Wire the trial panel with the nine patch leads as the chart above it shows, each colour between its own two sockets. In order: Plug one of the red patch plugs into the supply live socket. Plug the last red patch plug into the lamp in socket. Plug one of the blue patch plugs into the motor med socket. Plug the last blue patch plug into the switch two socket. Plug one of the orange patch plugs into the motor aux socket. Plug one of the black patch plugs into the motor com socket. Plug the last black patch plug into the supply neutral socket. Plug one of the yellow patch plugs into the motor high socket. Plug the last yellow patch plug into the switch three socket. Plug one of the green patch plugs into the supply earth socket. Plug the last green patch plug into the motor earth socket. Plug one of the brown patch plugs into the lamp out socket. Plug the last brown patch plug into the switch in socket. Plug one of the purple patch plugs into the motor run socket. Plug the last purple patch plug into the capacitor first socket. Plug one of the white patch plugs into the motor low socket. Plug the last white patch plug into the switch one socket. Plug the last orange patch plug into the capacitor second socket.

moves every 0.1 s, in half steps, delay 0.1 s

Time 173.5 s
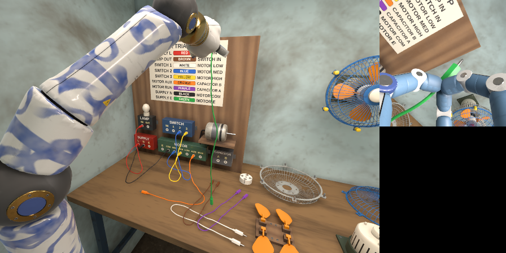C519 R516481396535510593583450474001t500491633i506503630m492506634e449532301

R458500507
R453500507497500501500
R451500508
R446500509
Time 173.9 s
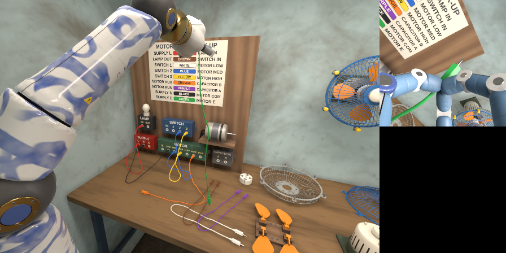C519 R506481398535511593583450475001t500491633i506503630m492506634e445533297

R444500508
R442500510497500501500
R439502511
R435502510497500501500
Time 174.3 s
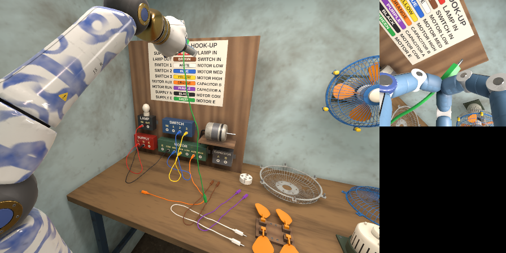C519 R494482399535513593583450475001t500491633i506503630m492506634e441533295

R433502511
R430502514497498501500
R428502513496498501500
R426504513496500501500
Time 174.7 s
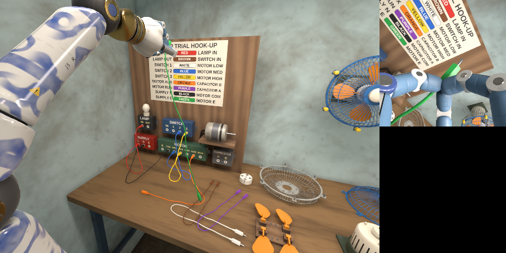C519 R480482402535514592583451476001t500491633i506503630m492506634e437534293

R421506515497500501500
R416506516497500503500e486500504
R418508516495500502500
R416510518
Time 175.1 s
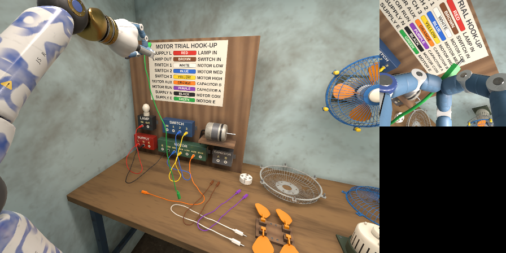C519 R463483405536517592584451477001t500491633i506503630m492506634e432534294

R413512519496500501500
R413514521495500502500
R416518522495500502500
R422526524495498502500
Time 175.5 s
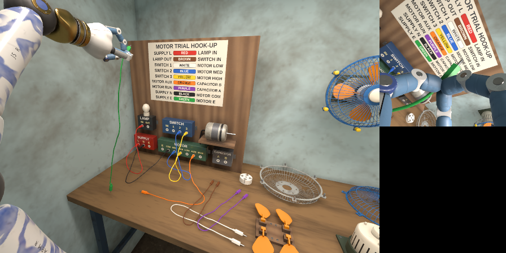C519 R447486408536520591584451477001t500491633i506503630m492506634e428534297

R425534527492498504500
R438548532488500504500
R455560533485500506500
R468574538485500507500
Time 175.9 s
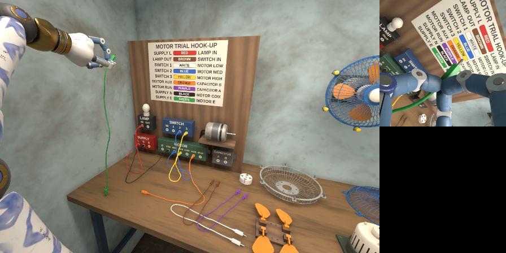C519 R430492413536525590585452480001t500491633i506503630m492506634e426533302

R475584542483502507500t500506496i496498498m508494494
R479590543483502507500i495497497m508493493
R484592545483502507500t500507495i494497496m509493492e515496524
R489594545485500507500e526494530
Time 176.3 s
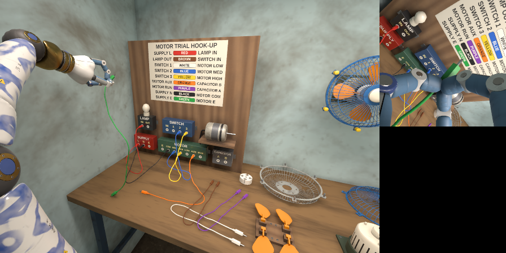C519 R423512423536539585587454484001t500491633i506503630m492506634e426533306

R493594544485500507500
R495594545485500507500i495497497m508493493
R497594546485502507500i494497496m509493492
R502596545485502507500i495497497m508493493
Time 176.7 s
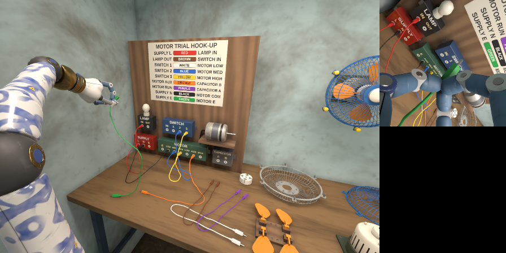C519 R421530431535548581589456488001t500491633i505503630m492506634e431532313

R502594545485500506500t500505496i497498498m507494494
R502592545487500506500t500506496i496498498
R505594546487500508500t500505496i497498498
R505594546487500506500
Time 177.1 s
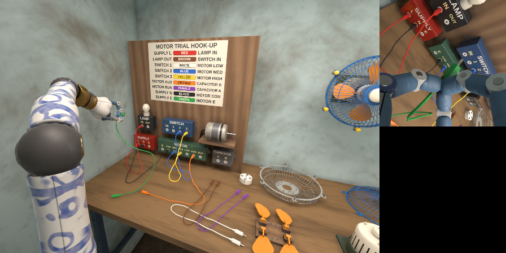C519 R421553441533559574591459492001t500490633i506503630m492506634e441532326

R507592547487502506500
R507592547487502506500
R511594548487500506500
R513592549487500506500
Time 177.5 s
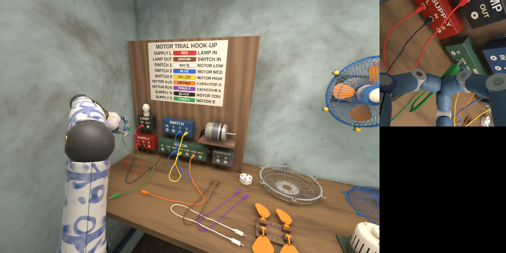C519 R422574451531568567593463494001t500490633i506503630m492506634e448536341

R513590549490500505500t500507496i495498497m508494493e523536569
R514588551490500505500t500506496m508494494
R517586555490500505500i496498498m507494494
R517578555492500504500m508494494
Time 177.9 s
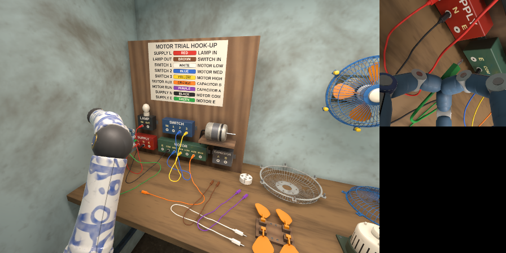C519 R425594462529574560594466497001t500491633i505503630m492506634e453544356

R517568555494500504500t500507496i495497497m509493493
R520554553497500503500t500507495i494497496m509493492
R519544549497500501500
R517532544m510493492
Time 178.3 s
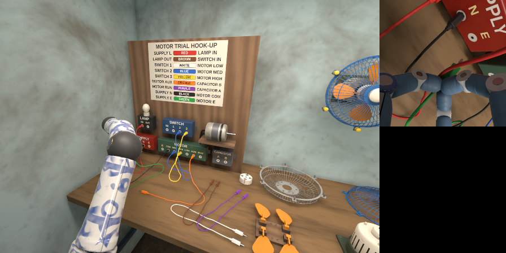C519 R429610473527578556595469499001t500491633i505503631m493506634e454553369

R515520537i495497497m509493493
R511510525t500506496i496498498m507494494
R503504510e506510508
hold
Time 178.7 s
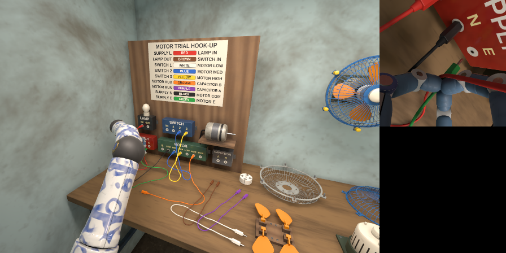C519 R432615481527579556595469499001t500491633i505503631m493506634e454559375

hold
hold
hold
hold
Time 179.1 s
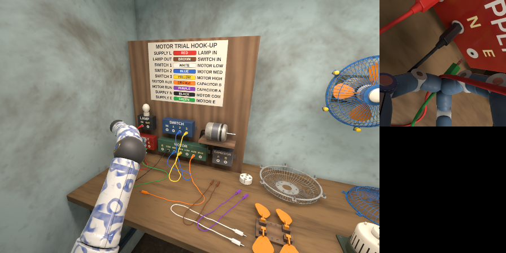C519 R432615481527578556595469499001t500491633i505503631m493506634e455560375

R501496503499502502500
R504492506
R504492508500504500500
R504492508
R504496508
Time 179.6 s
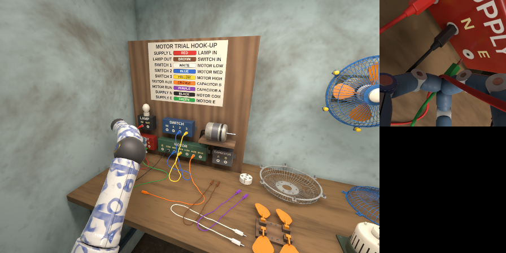C519 R432614483527579555595469497001t500491634i505503631m493506634e454561376

R506498508
R504500508
R504500508
R505498510
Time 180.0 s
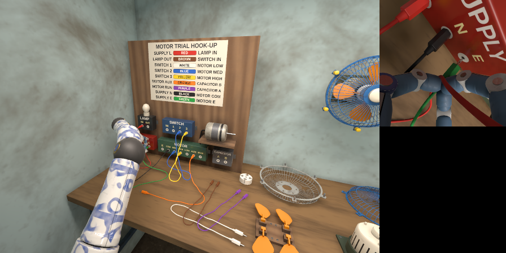C519 R433613484528579555595469497001t500491634i505503631m493506634e454562377

R503498510
R502500507
R504500508
Ri495497497m509493493
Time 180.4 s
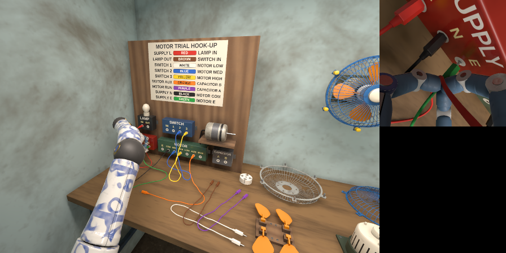C519 R434613486528579555595469497001t500491634i505503631m492506634e453563378

Rt500507495i494497496m509493492
Rt500508495m510493492
hold
R500500500502500501500t500510493i491495493m513491489
R502502501504500499500t500516487i483491485m521487480
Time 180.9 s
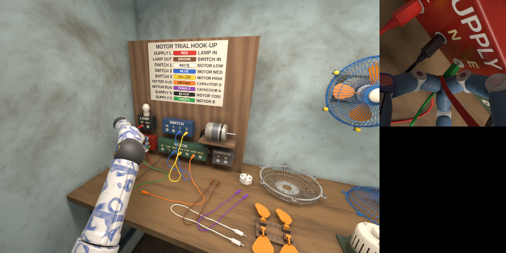C519 R434613486528579555595469497001t500491634i505503631m492506634e453563379

R502504501508500496500t500523479i477487473m527483467
R503502503508500496500t500521481i478488476m526483470
R502500505508500496500t500523479i477486473m528482466
R504500508508500496500t500521481i479487477m526483470
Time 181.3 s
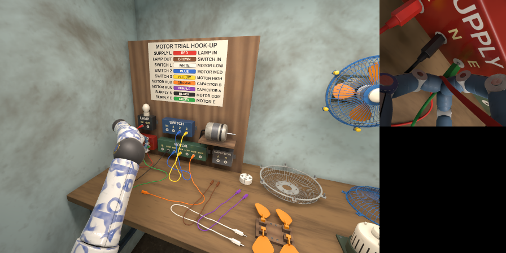C519 R434614487529576559594468495000t500491633i505503630m492506634e453562377

R505500510508500496500t500523479i477486474m528482466
R507500511
R507500511
R506500513
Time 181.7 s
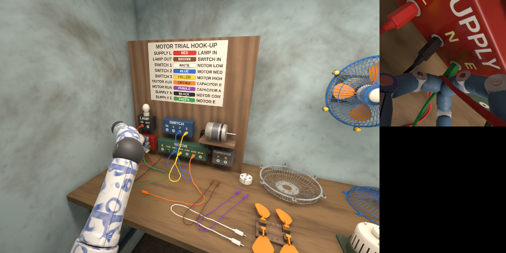C519 R434614488530572562594466494000t500491633i504503630m492506634e453561377

R506500513
R506500513
hold
hold
hold
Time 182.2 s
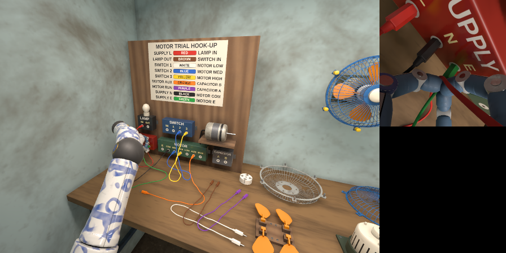C519 R434614488530573562594466494000t500491633i504503630m492506634e453562377

R504500506t500521482i480488478m526483470
R503500499t500511490i490494490m516489484
Rt500498497i504502500m501498495
R501500498t500494499i509505502m495502498
R499498497t500493500i510506503m493502499
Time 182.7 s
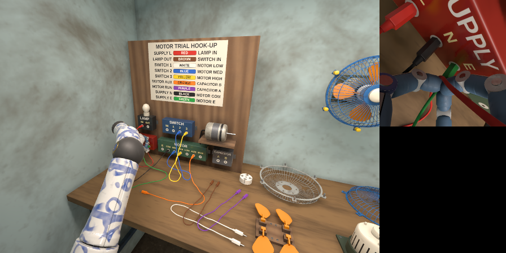C519 R435614488530572562594466494000t500491633i504503630m492506634e453561377

R498494493t500494501i507504503m493503500
R494486481498496499500t500495501m497501501
R490474467496490501500
R490468456490480503500e534470463
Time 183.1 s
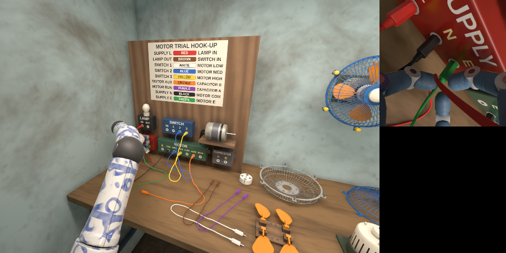C519 R434612486530572562594466495016t500484632i513508633m486508632e454559375

R492468449485468506500t500498500i503502500m498501500
R495474446484458505500t500499500
R495478446482452504500
R495482446478446503500
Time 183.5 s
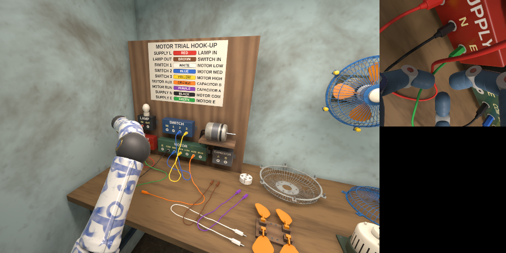C519 R432606476515578561593468518020t500481633i515509633m485509633e462552366

R496484444478442501500e563510477
R498488444479440499500e563520488
R499492447482440498500e556526496
R498494451482438496500
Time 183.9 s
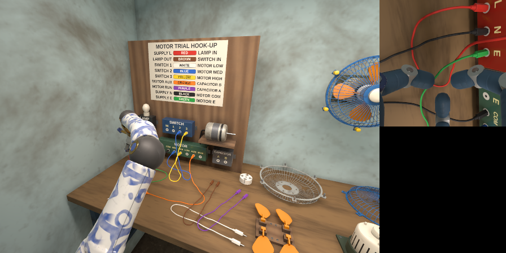C519 R430603463492586551577474557021t500481633i516509633m484509633e474553360

R498496451484438497500
R498498451487438495500
R498500451487438494500
R498502451490438492500e523530514
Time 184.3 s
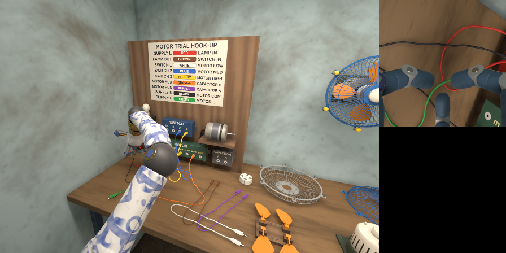C519 R430602454477590536548478585022t500481633i516509633m484509633e483558360

R498502451492438493500e522530516
R498504451494438494500
R495506452494438494500
R495508452495436496500
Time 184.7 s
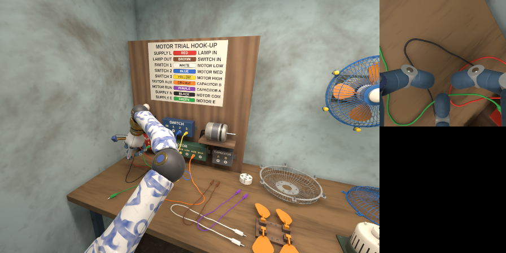C519 R429602443469593519505481598022t500481633i516509633m484509633e487563361

R495510452497436497500e514528515
R498512451497438497500e514530515
R496516450496438499500
R495518452497438501500
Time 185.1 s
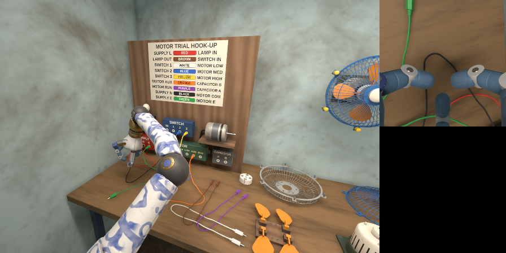C519 R428604430468595501454483587022t500481633i516509633m484509633e490568364

R495520452497440501500
R495524454497444503500e512532515
R493528458496450505500e511534517
R493532464496456505500e509534516
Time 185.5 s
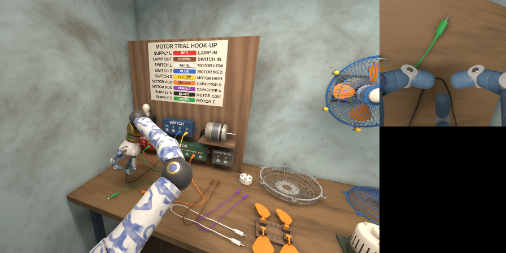C519 R427608419469594486422483560022t500481633i516509633m484509633e493574366

R492534468497462503500
R491538476497474503500
R493536483497484501500
R496520492
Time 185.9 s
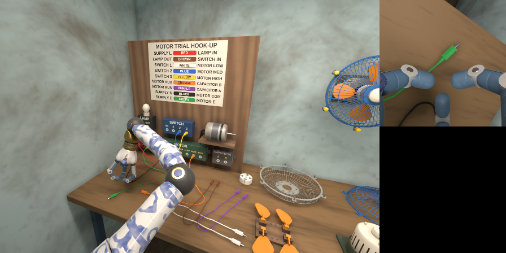C519 R425616412472593476409481536022t500481633i516509633m484509633e495580368

R499506497
hold
hold
R496506499496498505500
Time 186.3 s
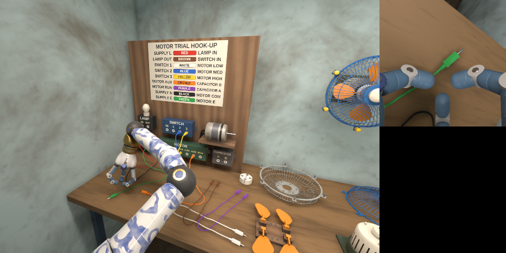C519 R425619411472593475408481534022t500481633i516509633m484509633e496582369

R494512498490494509500
R494518500488492511500
R492520499487490513500
R492520497487490513500
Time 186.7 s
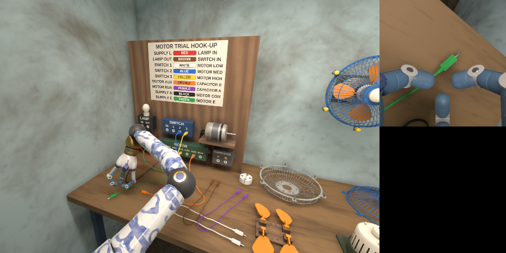C519 R424621411468590469408478532022t500481633i516509633m484509633e496585371

R492518497490492511500
R494516498490492509500
R496512499491494508500
R498508499494496504500
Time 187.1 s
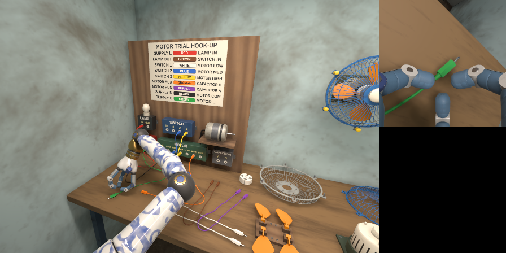C519 R422625410463583458408473527022t500481633i516509633m484509633e495591374

hold
hold
hold
R494510494
R489520490
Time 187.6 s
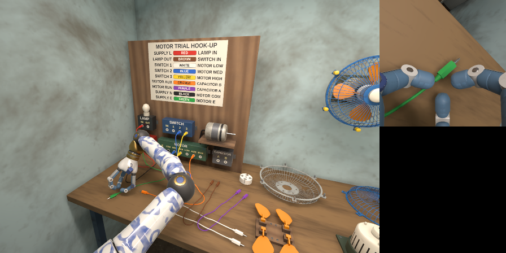C519 R422626410463582457408472526022t500481633i516509633m484509633e495593375

R489522490
R492520491
R496516494
R498512499
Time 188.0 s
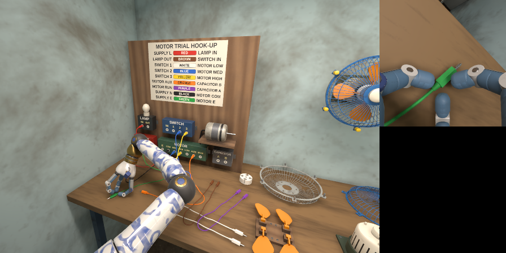C519 R420630408463582457408472526022t500481633i516509633m484509633e496594375

R500510500t500503500i497499500m502499500
Rt500505500i496497500m503497500
R498510499499500502500i496497500
Rt500504501i496497500m503497501
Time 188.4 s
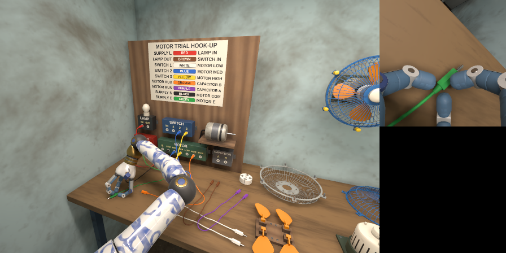C519 R420631407463583457408472527018t500483632i515509633m486510632e496594374

R498508499t500504501i495498500m503497501
Ri499500500m503497501
Rt500504500m504496500
Rt500501499i497499499m501498499
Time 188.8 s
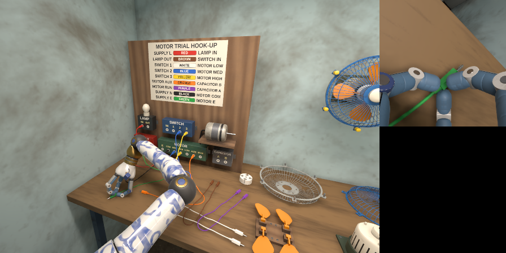C519 R419631407463582457408472526010t500488633i512506633m490508633e496594374

Rt500503497i494497496m504496496
hold
Ri495497497
R498504499i497498500m504495496
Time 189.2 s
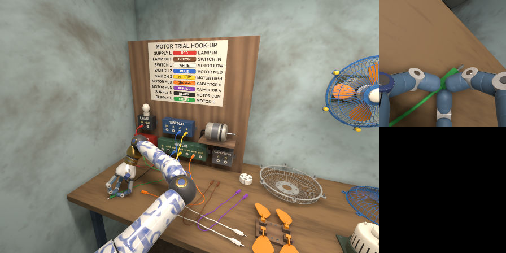C519 R419631408462582457408472527007t500488632i510505630m490507633e496595374

R498500499
R498496499i499500502
R500490500
R500480500t500504498i500500501
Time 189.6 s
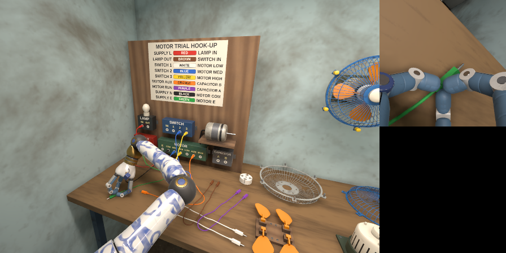C519 R419631407462582457408472527006t500488632i509504630m490506632e496594374

R500472500t500503498m503498498
R500464500
R500462500t500502499i498499498
R500474500
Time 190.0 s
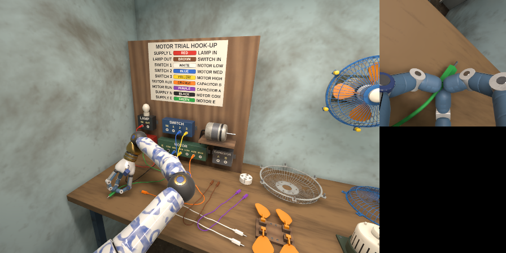C519 R419625407462582457408472527005t500489632i509505632m491506632e495591374

hold
hold
Ri500500501m502498499
hold
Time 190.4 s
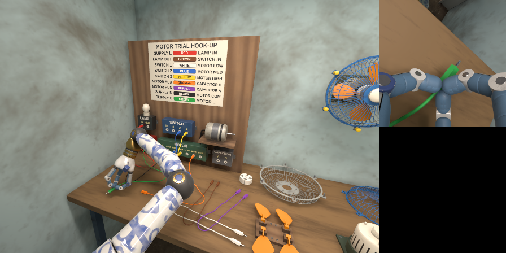C519 R419622408462582457408472527003t500490632i507504630m491506632e494589374

R500496500i500500501
R501480503501506498500t500503499i499500500m503497498
R504462506503512499500t500503498i498499499m504497497
R509454511503522497500t500504498i497498498m505496496e506474483
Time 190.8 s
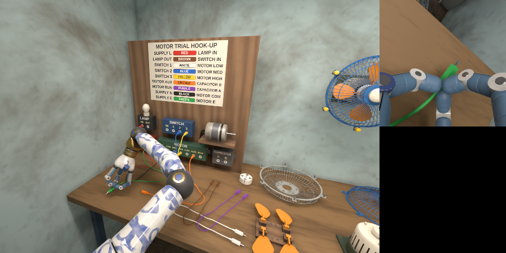C519 R419621408462582457408472527003t500490632i507504631m491506632e494588374

R513456517504532495500t500503499i499500500m503497498e510472476
R516462522504540493500i499500500m504497498
R517466525506546494500t500504498i498499499m505496497
R518472527504550493500t500504497i497498498m506495495
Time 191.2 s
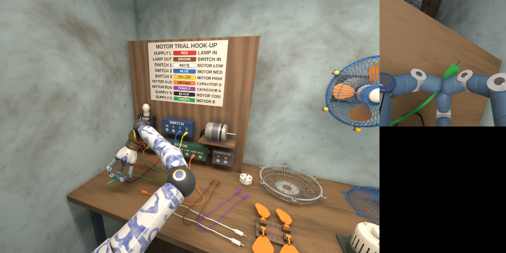C519 R422611412457585469415474547002t500490632i506504630m492506633e496582369

R520476528503554492500m506495495e514466460
R521480531502554494500e511470462
R521484531503556497500e510468459
R519486532503556497500e505468460
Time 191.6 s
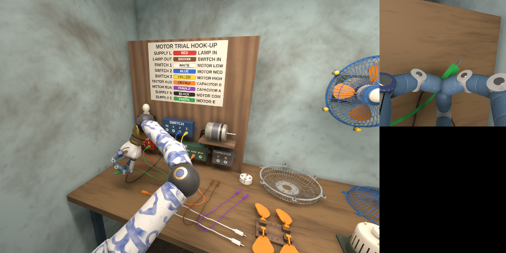C519 R426606418453588488438477575002t500490633i506503630m492506633e498574360

R521488532501556496500e502466463
R521492532501556498500e500468464
R521494532502556501500
R521496532502556501500
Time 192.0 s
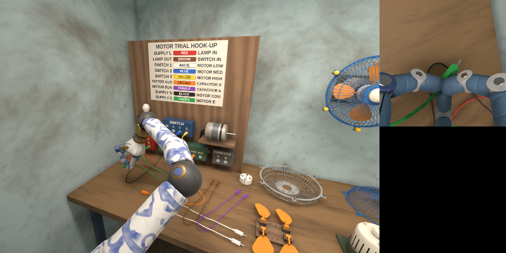C519 R429604425454589506469478592002t500490632i506503630m492506633e499567352

R519496532502556501500t500505497i496498498m507495495
R519498532504556501500t500506496i496498497m507494494
R521500532503556503500i495497497m508494494e483466471
R520502534505554504500e479468476
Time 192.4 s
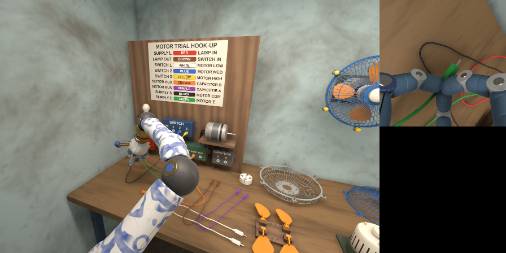C519 R434603434462588527515477596001t500491633i506503630m492506633e496559345

R519504536505556504500e468464476
R520504534508556503500t500507496e461460478
R521504537509556503500
R521508537509554503500
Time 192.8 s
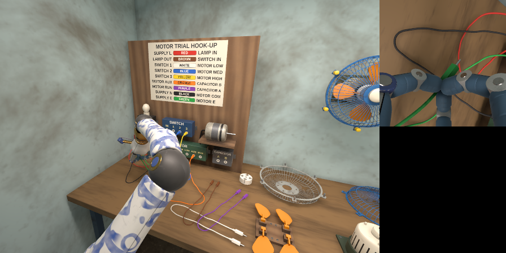C519 R439604442474586543553475581001t500491633i505503630m492506633e489551341

R519510538510554501500
R520512541513554500500i495497496m509493493
R519512543515554501500
R521512543515550501500
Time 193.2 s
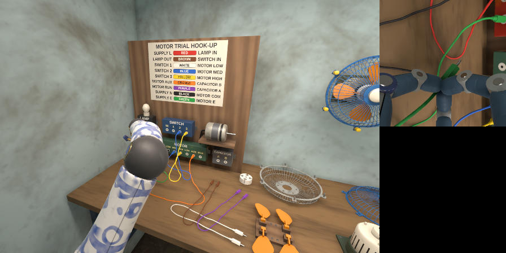C519 R443606450490583555578472556001t500491633i505503630m492506633e476543340

R521512545513546498500e447494531
R519514544512540496500e461504540
R519518544512536496500
R518518546512530496500
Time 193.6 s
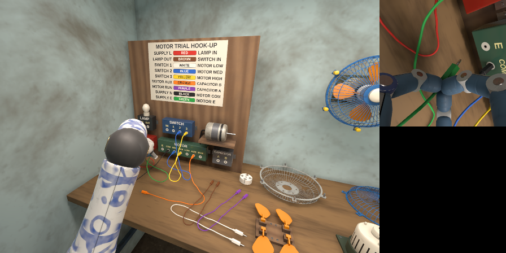C519 R449609461513577562593468519001t500491633i505503630m492506633e465541346

R517520548510524495500
R517518544506516496500
R513516536503510497500
R507508522
